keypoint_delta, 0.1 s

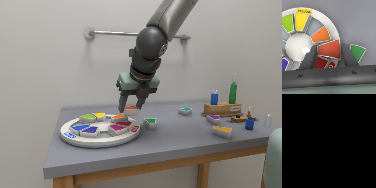R -30 156 592, -25 85 47, 88 -1 48, 50. Camera 1009, 0 19 98, 100 -2 0

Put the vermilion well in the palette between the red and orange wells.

R475507492522500521513500494
